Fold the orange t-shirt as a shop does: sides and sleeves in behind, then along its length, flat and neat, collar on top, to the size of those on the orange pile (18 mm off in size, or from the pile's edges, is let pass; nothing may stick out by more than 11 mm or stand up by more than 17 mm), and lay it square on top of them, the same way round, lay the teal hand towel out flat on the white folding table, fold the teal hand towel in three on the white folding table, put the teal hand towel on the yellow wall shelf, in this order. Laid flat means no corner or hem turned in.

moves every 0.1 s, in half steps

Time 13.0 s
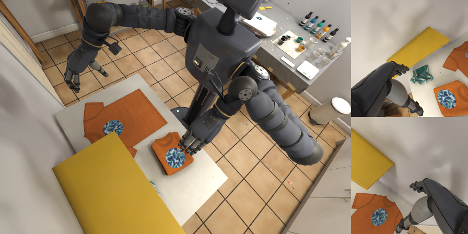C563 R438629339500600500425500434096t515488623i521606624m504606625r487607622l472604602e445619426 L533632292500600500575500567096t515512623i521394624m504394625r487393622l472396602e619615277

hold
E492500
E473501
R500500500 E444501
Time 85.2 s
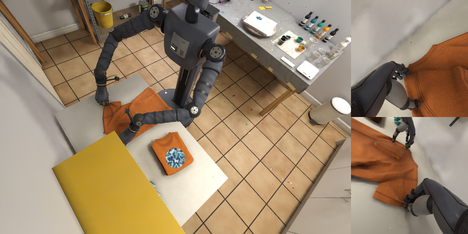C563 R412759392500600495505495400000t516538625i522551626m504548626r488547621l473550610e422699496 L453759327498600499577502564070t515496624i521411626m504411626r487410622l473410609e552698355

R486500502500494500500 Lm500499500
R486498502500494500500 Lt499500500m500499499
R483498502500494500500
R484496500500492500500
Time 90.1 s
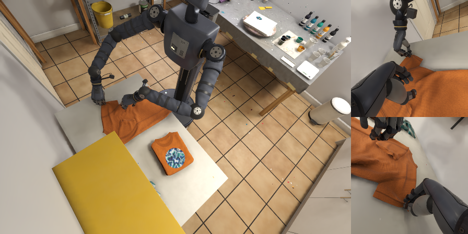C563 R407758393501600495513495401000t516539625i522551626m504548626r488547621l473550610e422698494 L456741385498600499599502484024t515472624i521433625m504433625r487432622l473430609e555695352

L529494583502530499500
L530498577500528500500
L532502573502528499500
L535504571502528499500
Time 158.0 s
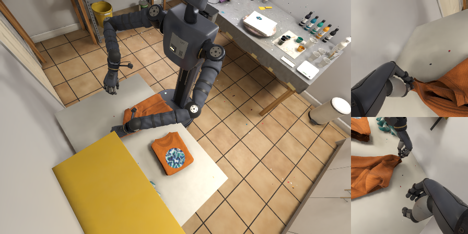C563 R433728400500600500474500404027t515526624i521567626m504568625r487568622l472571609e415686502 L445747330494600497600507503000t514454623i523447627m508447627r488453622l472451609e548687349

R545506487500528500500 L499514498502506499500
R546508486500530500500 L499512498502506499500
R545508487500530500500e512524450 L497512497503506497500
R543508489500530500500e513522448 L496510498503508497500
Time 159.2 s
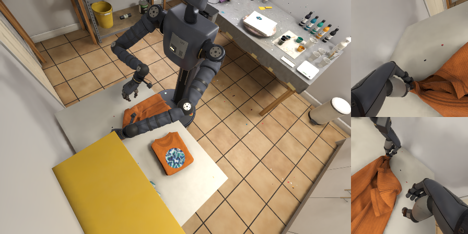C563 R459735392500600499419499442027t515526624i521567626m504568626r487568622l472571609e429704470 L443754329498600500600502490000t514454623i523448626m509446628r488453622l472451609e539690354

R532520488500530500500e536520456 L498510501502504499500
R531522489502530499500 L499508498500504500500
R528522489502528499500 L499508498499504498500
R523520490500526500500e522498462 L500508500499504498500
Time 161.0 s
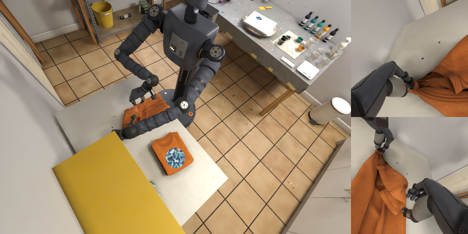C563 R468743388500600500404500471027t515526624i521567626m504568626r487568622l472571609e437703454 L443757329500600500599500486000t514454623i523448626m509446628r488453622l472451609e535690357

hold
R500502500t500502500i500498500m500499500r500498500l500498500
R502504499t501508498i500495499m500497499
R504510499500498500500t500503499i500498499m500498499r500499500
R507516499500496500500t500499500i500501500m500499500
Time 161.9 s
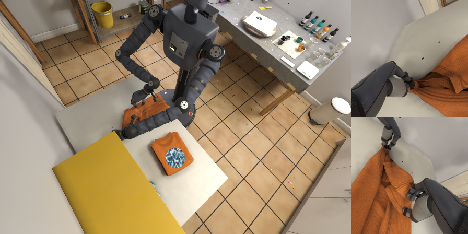C563 R470750387498600500406498465024t515527624i521566625m504566625r487567622l472569609e438705454 L443757329500600500599500486000t514454623i523448626m509446628r488453622l472451609e535690357

R503530500
R500530500
R500526500e500504503
R500524500
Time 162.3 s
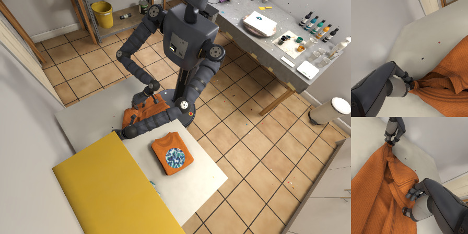C563 R470756387498600499407498464024t515527625i521566625m504566625r487567622l472569609e439706455 L443757329500600500599500486000t514454623i523448626m509446628r488453622l472451609e536690357

R500518500 L500500500
R503514500
hold
hold
R500502500
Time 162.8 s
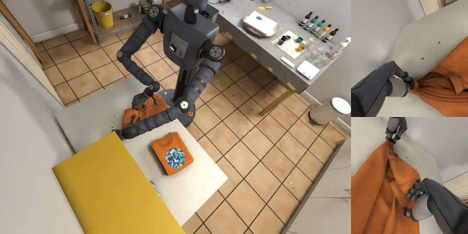C563 R470759387498600499407498464024t515527625i521566625m504566625r487567622l472569609e440707456 L443757329500600500599500486000t514454623i523448626m509446628r488453622l472451609e535690357

hold
Rm501500500
Rt500506500i500495500m500495500r500495500l500495500
hold
Rt500506500i500495500m500495500r500495500l500495500
Rt500506500i500494500m500495500r500495500l500495500
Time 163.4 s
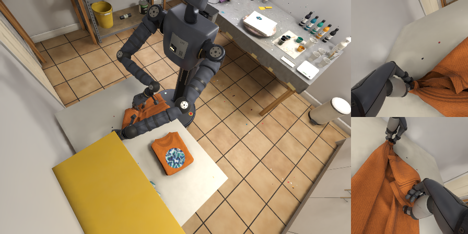C563 R470758387498600499407498464016t515531625i521563626m504562625r487562622l472565609e440707456 L443757329500600500599500486000t514454623i523448626m509446628r488453622l472451609e535690357

Rt500506500i500494500m500495500r500495500l500495500
Rt500507500i500494500m500494500r500495500l500495500
Rt500507499i500493499m500494499r500495500l500495500
Rt500508499i500493499m500494499r500495500l500495500
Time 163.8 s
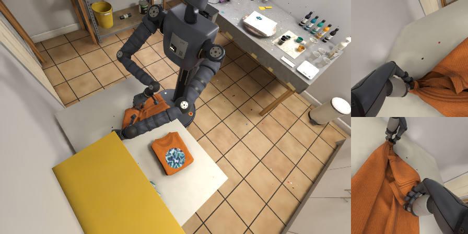C563 R470758387498600499407498464003t515538625i521556626m504556626r487556622l472558609e440707456 L443757329500600500599500486000t514454623i523448626m509446628r488453622l472451609e535690357

Rt500508499i500493499m500494500r500495500l501495500
Ri500494499r500495500l501495500
Rt500506499i499493498m500494500r500495500l500495500
Rt500509497m501496498l500496500
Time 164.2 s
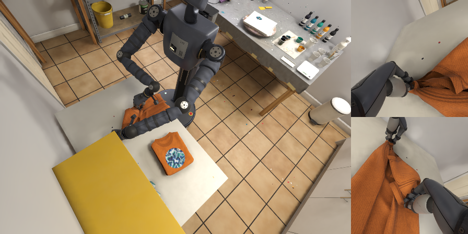C563 R470758387498600499407498464000t515542626i522551626m503551627r487549622l472551609e440707456 L443757329500600500599500486000t514454623i523448626m509446628r488453622l472451609e535690357

Rt502524490i498488495m501493496
Rt504537481i498481491m501489494
Rt505540477i498478489m501488493
hold
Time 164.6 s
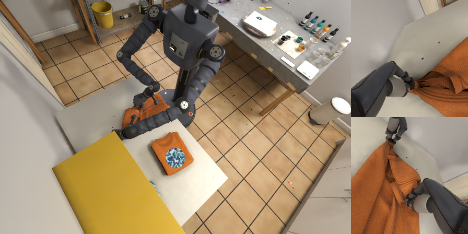C563 R470759387498600499407498463000t513549623i521552626m503548625r487547622l472549609e440707456 L443757329500600500599500486000t514454623i523448626m509446628r488453622l472451609e535690357

Rt507534480
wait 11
R498500501
R498496501
R500488503
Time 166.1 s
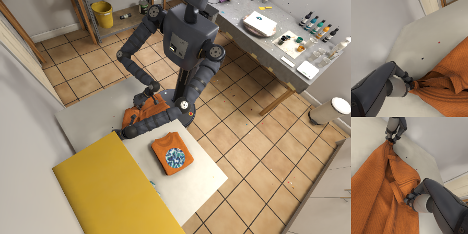C563 R470758387498600499407498464000t513550623i522552626m504549625r487547622l472549609e440707456 L443757329500600500599500486000t514454623i523448626m509446628r488453622l472451609e536690357

R501482504500498500500
R500478506
R497476505500496500500
R495474507502492499500
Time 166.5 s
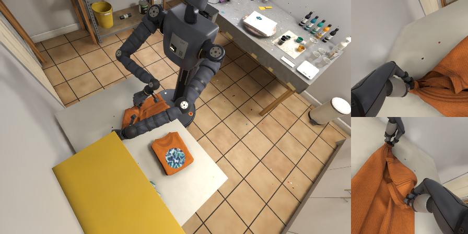C563 R470754388498600499407498462000t513550623i522552626m504549625r487547622l472549609e438706456 L443757329500600500599500486000t514454623i523448626m509446628r488453622l472451609e536690357

R495474507502488499500
R494474508499486498500
R491476511499486498500t502500500i499495498m501500500r500502500l500501500
R491478511502488499500r500503500l500504500e476478513
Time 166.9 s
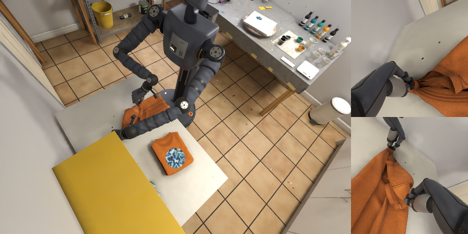C563 R469748390499600499412499453000t514549623i522553626m504549625r487548622l472549609e434703459 L443757329500600500599500486000t514454623i523448626m509446628r488453622l472451609e536690357

R491482508502490499500t502502499i499493498r500503500
R492488507502492499500t502510496i499490497m500498499
R495494504t501506497i499492497m499499499
R498496501500498500500t500500499i499496498m499501500
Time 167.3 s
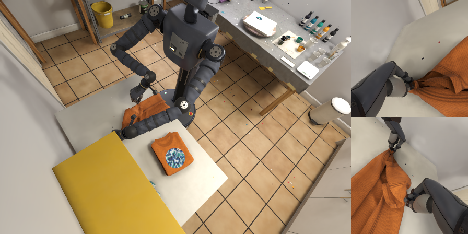C563 R467745391500600500415500448000t514547624i522553626m504549625r487551622l472553609e431700461 L443757329500600500599500486000t514454623i523448626m509446628r488453622l472451609e535690357

Rt500498500i499497499
Rt500498500i500497499m500502501
Rt500500499m500501501
Rt500500499
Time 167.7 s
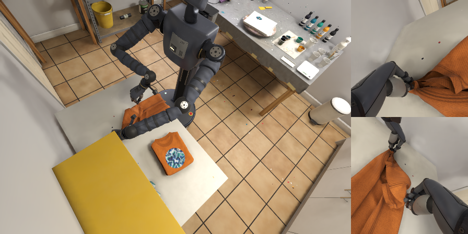C563 R467745391500600500415500448000t514545623i522553626m503549625r487551622l472553609e430700461 L443757329500600500599500486000t514454623i523448626m509446628r488453622l472451609e535690357

Rt500501499
Rt500500499i500498499m499502500r500501500l500501500
R503500500497498503500t500494501i501505501m499508501r500507500l499506501
R505500503495496507500t500483501i500513501m499515501r500514501l499513501
R510500505491492511500t500479501i500515500m500514500r500518500l500515500
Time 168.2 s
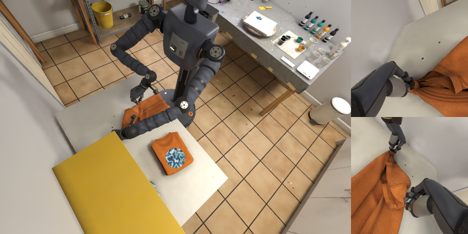C563 R467745391499600499415498447000t514541623i523555626m502555626r487555622l472557610e430700461 L443757329500600500599500486000t514454623i523448626m509446628r488453622l472451609e535690357

R512500505488490516500i499516500m501513499r500512500l501509499
R515500505485488519500t500493500i499508499m501508500r500506499l501507499
R518500505483486520500l500505500
R517502507482486521500
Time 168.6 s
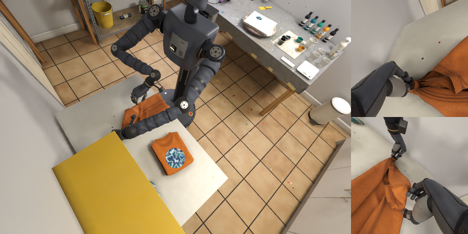C563 R470745392487598488421482441033t514523624i522571626m503570625r487570622l472570609e431701461 L443757329500600500599500486000t514454623i523448626m509446628r488453622l472451609e535690357

R515502505483486523500l500501500e503500492
R515502502483486523500t501501501i499499500m501500500e502496487
R513502499482486521500
R511504501482488521500
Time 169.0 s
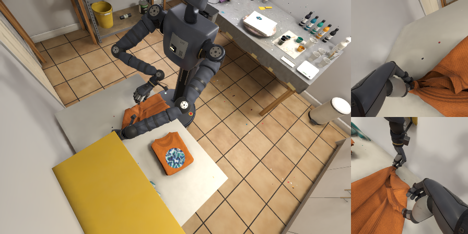C563 R473745392471591471434459437032t515523624i521570626m504571626r487570621l472572609e432701459 L443757329500600500599500486000t514454623i523448626m509446628r488453622l472451609e535690357

R510506499480490520500
R511512498479490518500
R513516497477490520500e514522504
R511518498477490520500e516532515
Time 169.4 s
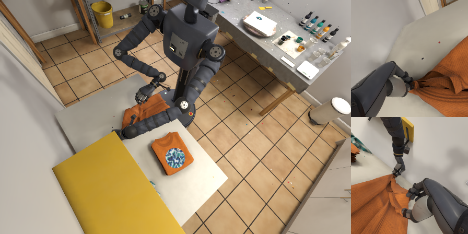C563 R475747391460580455447440440032t515524625i521570626m504571626r487570621l472572609e435704459 L443757329500600500599500486000t514454623i523448626m509446628r488453622l472451609e535690357

R509522498480490517500e516534521
R503524497486494512500e513528521
R500524497494496505500e510522518
R499520498e506518516
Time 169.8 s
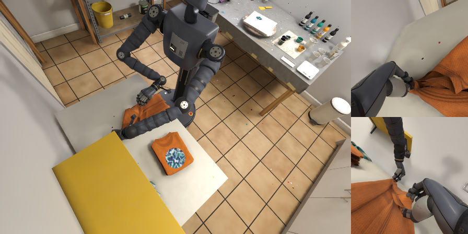C563 R476752390456571445456429444032t515524625i521570626m504571626r487570621l472572609e438710463 L443757329500600500599500486000t514454623i523448626m509446628r488453622l472451609e535690357

R499516498e505514514
hold
hold
hold
R502500499
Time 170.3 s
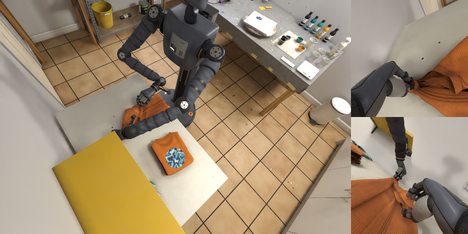C563 R475754390456571445456430444032t515524625i521570626m504571626r487570621l472572609e439712464 L443757329500600500599500486000t514454623i523448626m509446628r488453622l472451609e535690357

R503500495e507510508
R506500492e512516511
R508500491498500501500e514516507
R511500488
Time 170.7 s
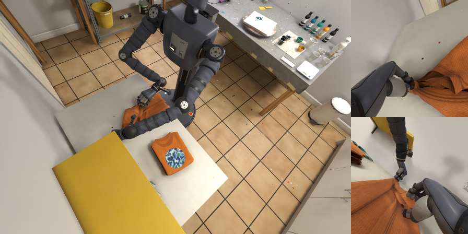C563 R477754388456571445456429444032t515524625i521570626m504571626r487570621l472572609e441714466 L443757329500600500599500486000t514454623i523448626m509446628r488453622l472451609e535690357

R509500486
R505502485
R502504485
R495504486
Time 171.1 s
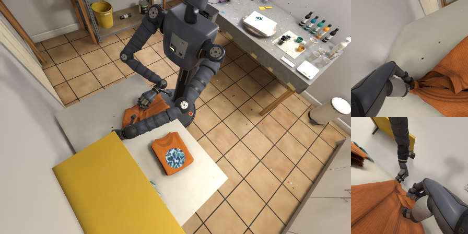C563 R478754385456570444456429445032t515524625i521570626m504571626r487570621l472572609e442715464 L443757329500600500599500486000t514454623i523448626m509446628r488453622l472451609e535690357

R489502488
R487502488
R486500491
R483500493
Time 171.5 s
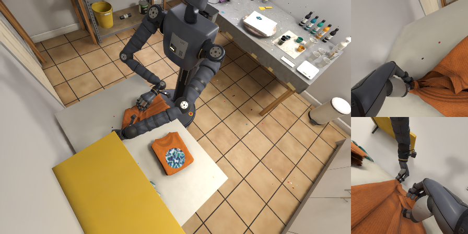C563 R476755383456571444456429445032t515524625i521570626m504571626r487570621l472572609e442715464 L443757329500600500599500486000t514454623i523448626m509446628r488453622l472451609e535690357

R482500495
R482498497
R484498500
R487500501e492492499
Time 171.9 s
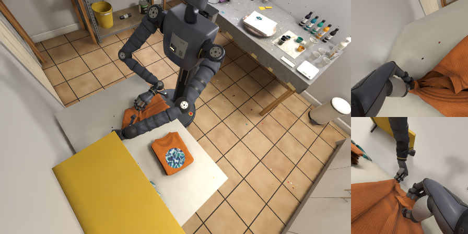C563 R471755382456570444456429445032t515524625i521570626m504571626r487570621l472572609e440713465 L443757329500600500599500486000t514454623i523448626m509446628r488453622l472451609e535690357

hold
R497500500
hold
hold
hold
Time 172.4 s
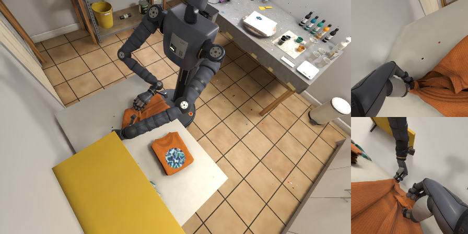C563 R470755382456570444456429445032t515524625i521570626m504571626r487570621l472572609e439712465 L443757329500600500599500486000t514454623i523448626m509446628r488453622l472451609e536690357

R500502500t500506500i500494500m500494500r500496500l500495500
R500504503
Rt500506500i500494500m500494500r500496500l500495500
R500502503t500505500i500494500m500494500r500496500l500494500
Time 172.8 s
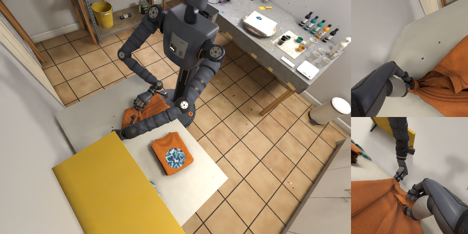C563 R470755382456570444456429445020t515530625i521564626m504565626r487566621l472567609e439713465 L443757329500600500599500486000t514454623i523448626m509446628r488453622l472451609e536690357

R498502501t500505500i500494500m500494500r500496500l500494500
R498504501t500505500i500494500m500494500r500495500l500494500
Rt500505500i500494500m500494500r500495500l501494500
R500504503t500505500i500494500m500494500r500495500l501494500
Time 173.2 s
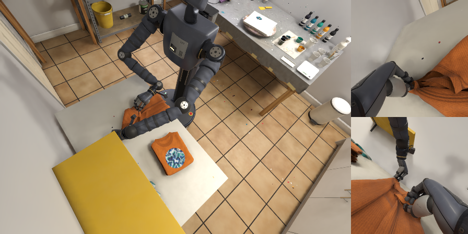C563 R470756382456570444456429445005t515536625i521556626m504556626r487560621l472558610e439713466 L443757329500600500599500486000t514454623i523448626m509446628r488453622l472451609e536690357

Rt500506499i500493499m500494499r500495500l500494500
R500504503t500506500i500493499m500493499r500495500l500494500
R500502500t499506500i500494499m500494500r500495500l500494500
Rt499508499i500494498m500495499r500495500
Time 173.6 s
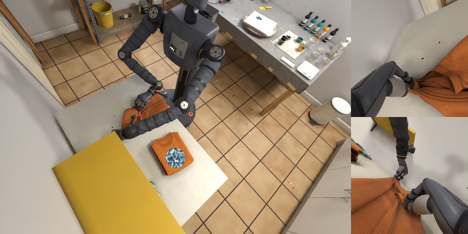C563 R470757383456570444456429445000t515538626i521551626m504551627r487553622l472551610e439713466 L443757329500600500599500486000t514454623i523448626m509446628r488453622l472451609e536690357

Rt501518493i499489496m500495497r500493500
Rt504534484i498483492m501491494
Rt506543476i497480489m501487492
Rt506542477m501487493
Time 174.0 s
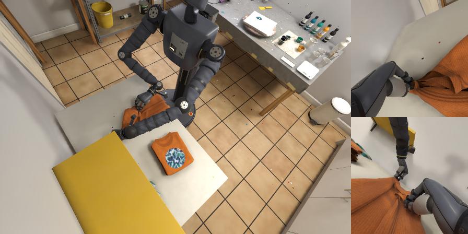C563 R470756383456570444456429445000t515541625i521547625m505551626r487547622l472550610e439713466 L443757329500600500599500486000t514454623i523448626m509446628r488453622l472451609e536690357

Rm500486493l500499500
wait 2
R501498502502500499500
R500494503
R501488504503500497500
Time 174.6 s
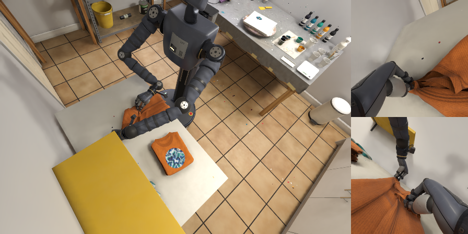C563 R470756383457571445456430444000t515542625i522548625m506552627r487547622l472549610e439713466 L443757329500600500599500486000t514454623i523448626m509446628r488453622l472451609e536690357

R501484507505500496500
R499480508506500495500
R499478508509500495500
R499478508510498494500e483482502
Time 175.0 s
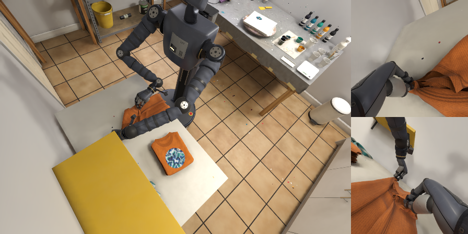C563 R470752385459575448454434441000t515542625i522548625m506552627r487547622l472549610e436711467 L443757329500600500599500486000t514454623i523448626m509446628r488453622l472451609e536690357

R498478510509498492500e481480503
R495478512509498492500
R495478512512498492500
R494480511510498494500
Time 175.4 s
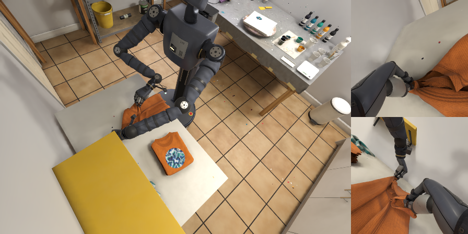C563 R470748387465581454451442435000t515542625i522548625m506552627r487547622l472549610e432707469 L443757329500600500599500486000t514454623i523448626m509446628r488453622l472451609e535690357

R495484510508498493500
R495488507506498495500
R498492504
R500496503
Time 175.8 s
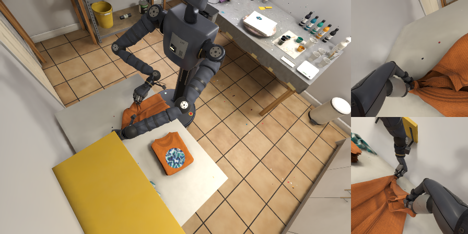C563 R469745389468584457450446432000t515542625i522548625m506552627r487547622l472549610e430705470 L443757329500600500599500486000t514454623i523448626m509446628r488453622l472451609e535690357

hold
hold
hold
R500500500502500499500
hold
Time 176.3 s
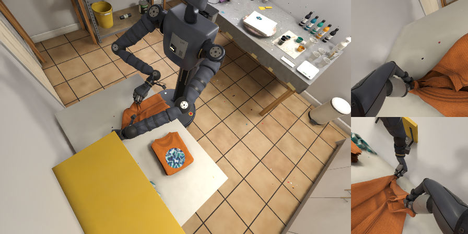C563 R469745389468585457450447432000t515542625i522548625m506552627r487547622l472549610e430705471 L443757329500600500599500486000t514454623i523448626m509446628r488453622l472451609e535690357

R500500500
hold
R498498501500498500500
R494494505503496500500
R487488509506492500500
